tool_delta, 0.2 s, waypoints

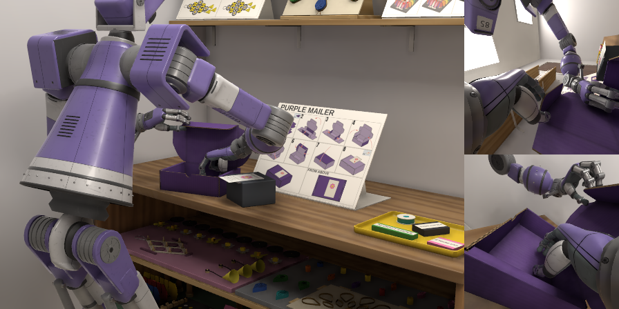R -71 499 2079, -27 95 14, -83 -30 47, 30, tips 15 25 125, 24 70 125, 7 70 125, -10 40 66. L -158 323 2150, 95 24 20, -31 68 67, 31, tips 14 -22 125, 23 -66 125, 6 -70 126, -10 -40 66. Base. Camera 524, 0 19 98, 100 0 0

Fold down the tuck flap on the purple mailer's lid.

R500496510499500500513t494488501m500500500r500500500 L475512469498504493498t500499500i500501500m500500500r500500500 B500500500
